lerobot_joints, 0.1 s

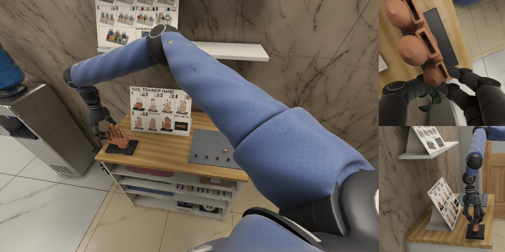R joints 100 0 -118 66 -66 25 38, 880 139 113, -7 6 -100, -50 86 9, 2, tips 0 -16 175, 15 20 178, -15 -2 172. Torso joints 744. Head -26 43. Camera 133 -38 744, 65 -32 -69, -43 -90 0
{"j1.pos": 99.6, "j2.pos": -0.4, "j3.pos": -118.0, "j4.pos": 65.6, "j5.pos": -65.7, "j6.pos": 24.7, "j7.pos": 38.4, "grip.pos": 1, "thumb_x.pos": 0.0, "thumb_y.pos": -15.9, "thumb_z.pos": 174.8, "index_x.pos": 15.2, "index_y.pos": 19.5, "index_z.pos": 178.4, "middle_x.pos": -15.2, "middle_y.pos": -1.8, "middle_z.pos": 172.2, "t1.pos": 744.2, "pan.pos": -25.8, "tilt.pos": 43.3}

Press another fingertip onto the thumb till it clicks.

{"j1.pos": 99.6, "j2.pos": -0.2, "j3.pos": -117.8, "j4.pos": 65.9, "j5.pos": -65.7, "j6.pos": 24.5, "j7.pos": 38.5, "grip.pos": 5, "thumb_x.pos": 0.0, "thumb_y.pos": -17.9, "thumb_z.pos": 174.8, "index_x.pos": 15.2, "index_y.pos": 22.1, "index_z.pos": 178.4, "middle_x.pos": -15.2, "middle_y.pos": 1.6, "middle_z.pos": 172.4, "t1.pos": 744.3, "pan.pos": -25.6, "tilt.pos": 43.3}
